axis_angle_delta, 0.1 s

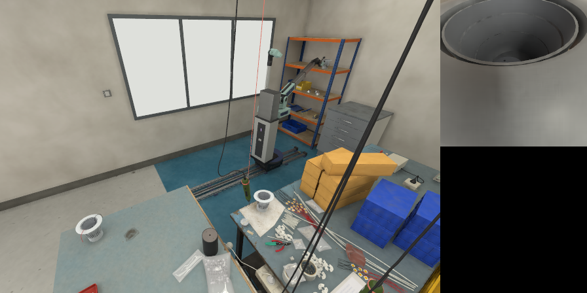R 1188 38 647, 85 -33 -41, -36 -93 0, 96. Base. Camera -2152 -1503 1174, 52 67 -53, 79 -62 0

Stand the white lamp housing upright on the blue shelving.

position: -1.4 0.5 0.6; rotation: 0.10 0.99 -0.06 0.2; gripper: 9.6
